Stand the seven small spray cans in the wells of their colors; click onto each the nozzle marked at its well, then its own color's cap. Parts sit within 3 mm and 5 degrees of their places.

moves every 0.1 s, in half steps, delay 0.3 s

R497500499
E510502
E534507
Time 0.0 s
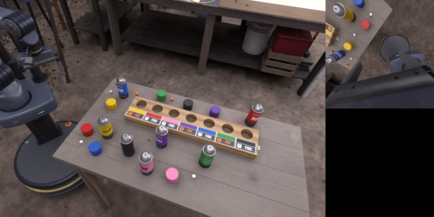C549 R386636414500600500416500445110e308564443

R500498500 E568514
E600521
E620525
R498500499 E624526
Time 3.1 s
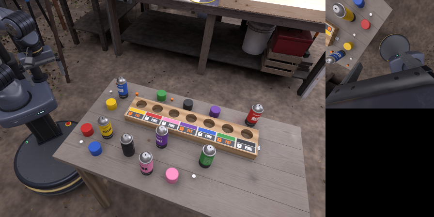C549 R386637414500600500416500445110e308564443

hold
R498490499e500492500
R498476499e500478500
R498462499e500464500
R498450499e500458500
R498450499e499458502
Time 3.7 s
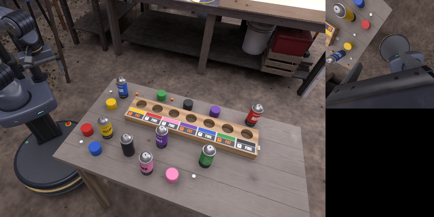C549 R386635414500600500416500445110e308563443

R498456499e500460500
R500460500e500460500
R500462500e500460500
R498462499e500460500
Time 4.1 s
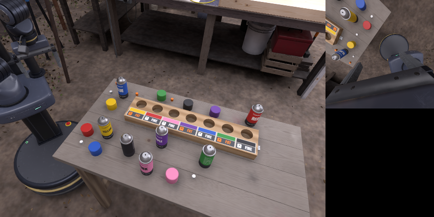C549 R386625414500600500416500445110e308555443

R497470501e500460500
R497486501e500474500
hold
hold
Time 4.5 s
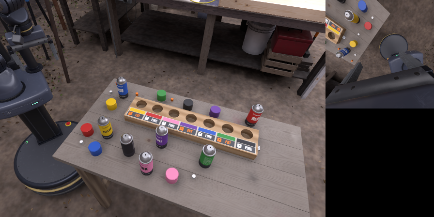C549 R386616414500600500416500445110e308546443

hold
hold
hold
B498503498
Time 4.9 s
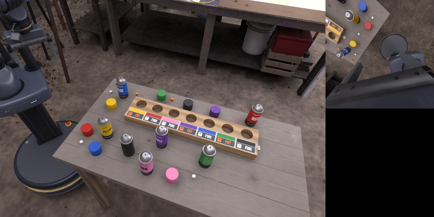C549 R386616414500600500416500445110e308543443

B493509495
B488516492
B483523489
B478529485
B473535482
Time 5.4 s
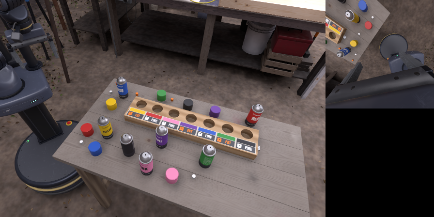C549 R386615416501600500416501446110e309543445

B470540479
B467545477
B463549474
B462551474
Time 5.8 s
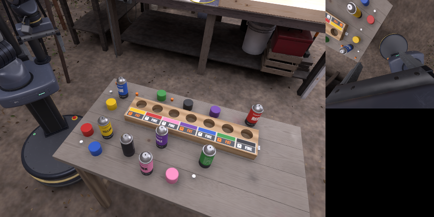C549 R390615428501600500413501450110e313543459

B460555472
B460555472
B459556471
B459556471
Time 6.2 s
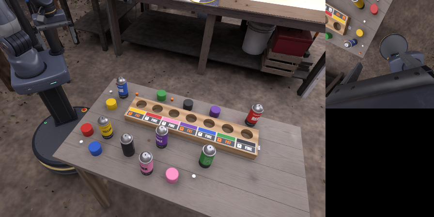C549 R397615447501600500410501457110e323543482

B460555472
B462551473
B464548475
B467545477
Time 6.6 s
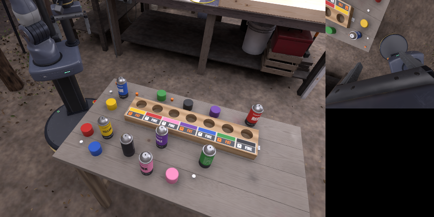C549 R408615467500600500406500465110e336543509

B471540479
B474535482
B478528485
B482522488
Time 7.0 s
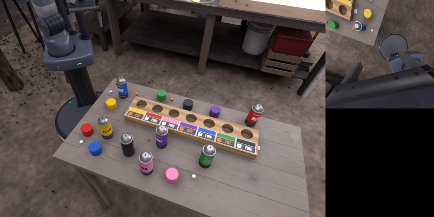C549 R417615483500600500404500473110e350543531

B488516492
B493509496
B498504498
B498508496
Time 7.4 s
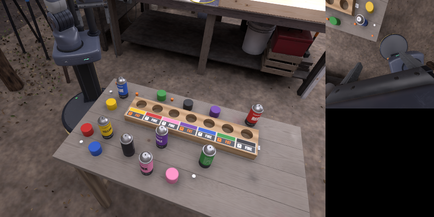C549 R423615492500600500403500477110e359543544

B495518492
B492529488
B489539485
B487547481
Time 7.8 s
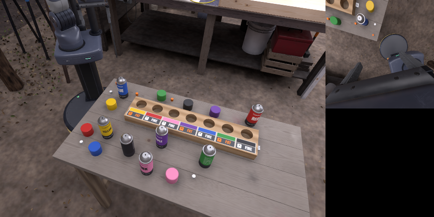C549 R425615493501600500402501478110e362543546

B486553478
B485558476
B484562474
B483565473
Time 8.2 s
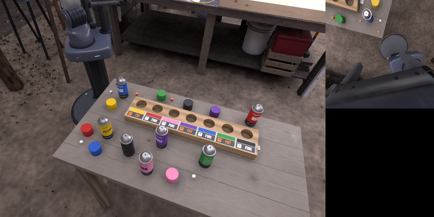C549 R438615499501600500401501483110e376543554

B483564473
B483561475
B485556477
B487550479
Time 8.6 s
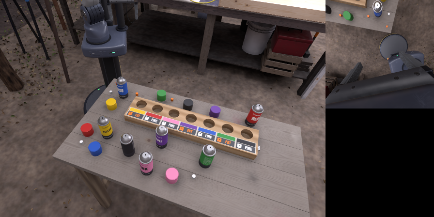C549 R459615505501600500400500491110e400543565

B488543482
B490535485
B493525490
B496514494
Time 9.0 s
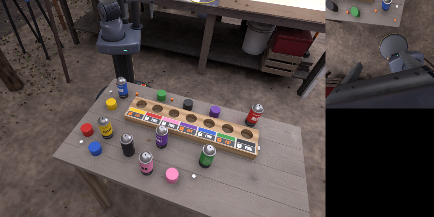C549 R476615510500600500400500498110e423543574

B499506497
B503509496
B507520492
B511534487
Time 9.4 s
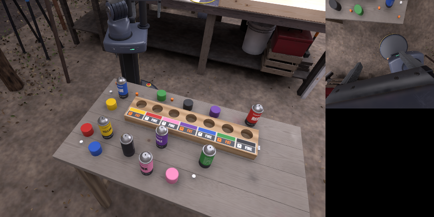C549 R484615512500600500400500501110e434543578

B514544483
R504500498 B517551479
B519555477
B520559476
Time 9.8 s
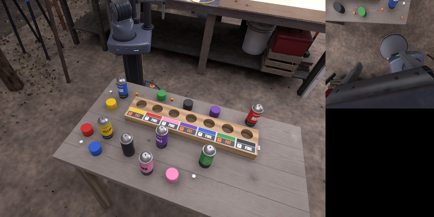C549 R491615507501600500400501504110e442543575

B519559477
B518556477
B517550479
B514542483
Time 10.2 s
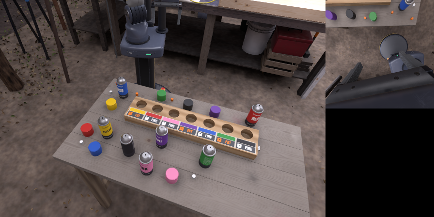C549 R510615494500600500401500511110e465543566

B511532487
B507520491
B503509496
B504506497
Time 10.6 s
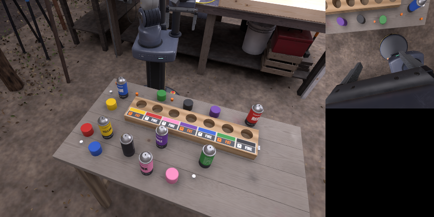C549 R525615482500600500401500516110e485543557

B510511494
B517520489
B525529485
B531536481
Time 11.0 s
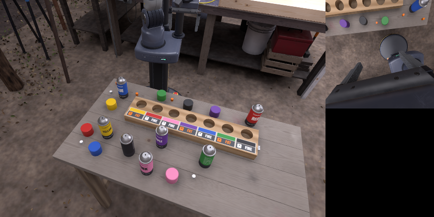C549 R527615479501600500402501518110e491543554

B537541478
B540545476
B542547474
B542548473
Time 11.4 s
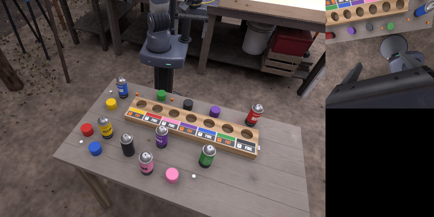C549 R535615463500600500403501523110e500543541

B541547474
B539544476
B537541477
B532535480
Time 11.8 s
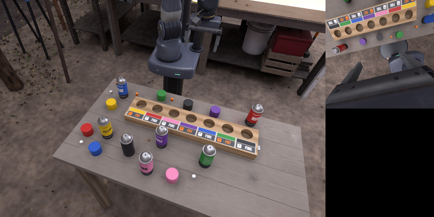C549 R543615438500600500405500531110e514543519

B525529484
B518521489
B510512494
hold
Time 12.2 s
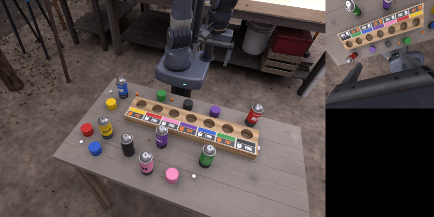C549 R548615416500600500407500537110e526543498

hold
hold
hold
hold
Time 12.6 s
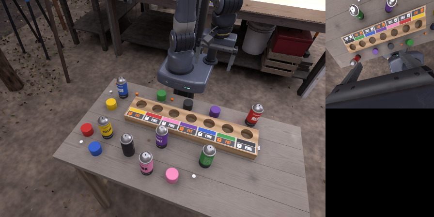C549 R550615411500600500408500538110e529543492

B495498500
B486495500
B480492500
B485494500
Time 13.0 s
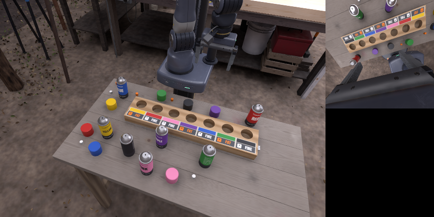C549 R550615411500600500408500538110e529543492

hold
R498502494
hold
hold
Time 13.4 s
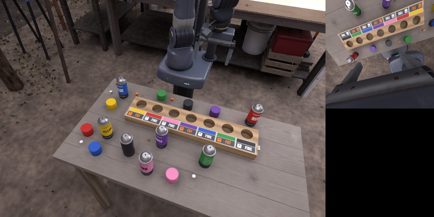C549 R550615420500600499408501538110e529543499

hold
hold
hold
R485496489
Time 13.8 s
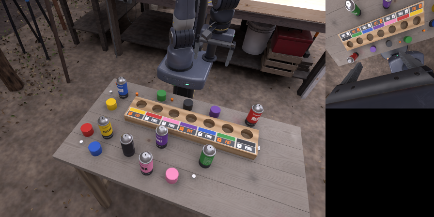C549 R550615418500600500408500538110e529543498

R470498478
R455522462
R445550453
R438566447
R439566449500500500464
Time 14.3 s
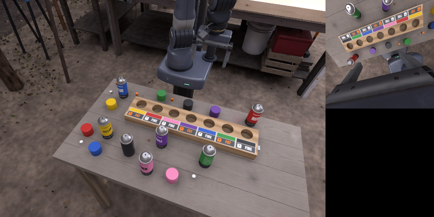C549 R545616415500600500408501538110e530543497

R437568450
R439566451
R439566451
R439566451
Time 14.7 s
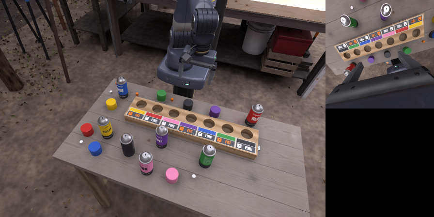C549 R532630404501600500408501538099e530544485

R441566450498498501500
R441566448
R439566451
R440564453
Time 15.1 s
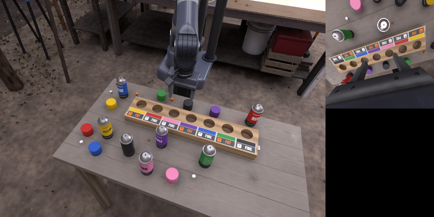C549 R519644393501600500408501538074e527548469

R449558460
R461548468
R475538482
R489526494
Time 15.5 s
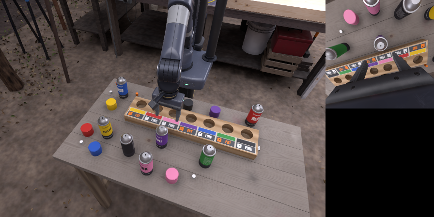C549 R506659382501600500407501538074e521555453

R498512501
hold
hold
R499498503
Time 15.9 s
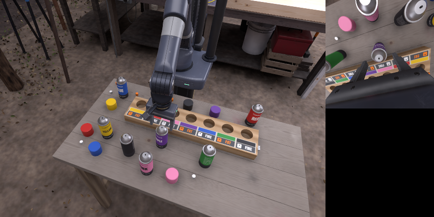C549 R502666378501600500407500538074e517561446

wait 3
R499498503
hold
hold
R501500502
R503504501
R503508501
R501510502
R499510503
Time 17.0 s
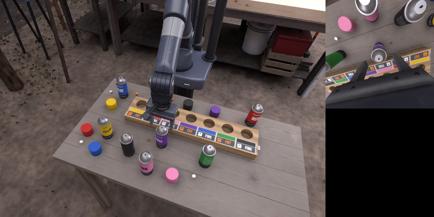C549 R502667378500600500407500538074e517561446

R499510503
R499510503
R499510503
R499510503
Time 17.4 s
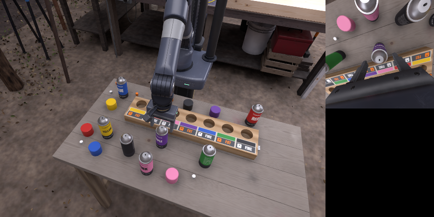C549 R502669378500600500407500538074e517562445

R500510500
R500510500
R501510502
R499510503
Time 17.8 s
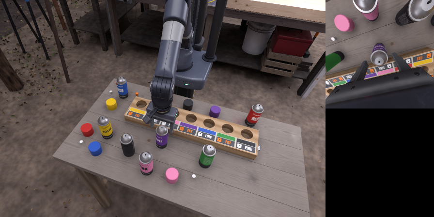C549 R502671378500600500407500538074e517563444

R499510503
R499510503
R499510503
R501510502
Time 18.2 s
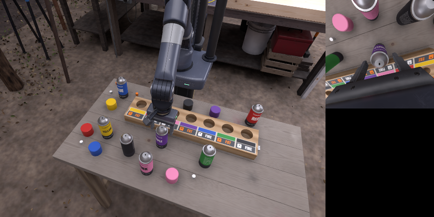C549 R502674378500600500407500538074e517564442

R501508502
R499510503
R499510503500500500468
R499508503
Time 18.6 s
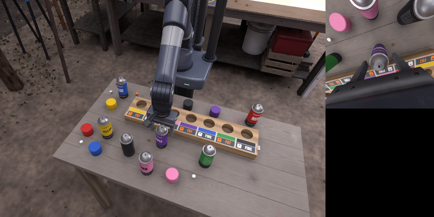C549 R502676378500600500407500538074e516565441

R500504500
hold
hold
R499480503
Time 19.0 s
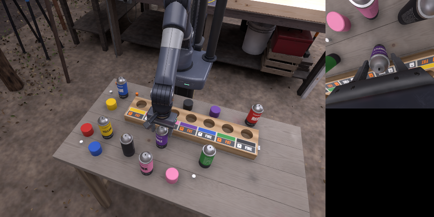C549 R502679378500600500407500538061e516566440

R500458504
R506434509
R517418517
R543426537
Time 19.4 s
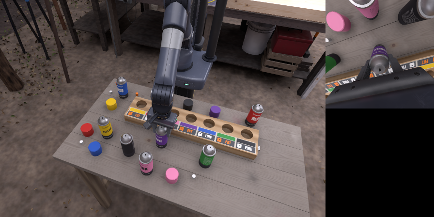C549 R502678378500600500407500538051e516565441

R566448557
R580472569
R583492572
R583504572
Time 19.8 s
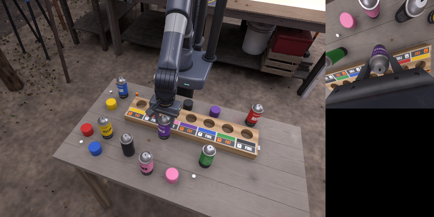C549 R507663382500600500407500538051e520558450

R581506569
R571508560
R557510550500500500500
R535514533
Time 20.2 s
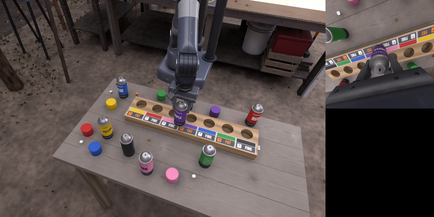C549 R525660397500600500407500538051e528550463

R518518519
R505512507
hold
R498498501
